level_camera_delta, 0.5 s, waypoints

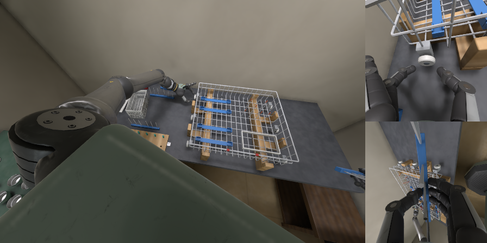R 608 443 59, -14 76 64, -24 60 -77, 9, tips 0 -15 145, 23 12 146, 0 12 147, -23 12 147. L 68 682 648, 78 63 5, -19 31 -93, 44, tips 0 32 145, 23 -102 130, 0 -30 147, -23 -103 129. Base. Camera 733, 0 85 53, 100 0 0

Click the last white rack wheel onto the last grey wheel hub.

R500500500500500500491t500512495i500494498m500493497r500493497 L497499501500500500485t500491500i500499499m500509500r500500500 B500500500
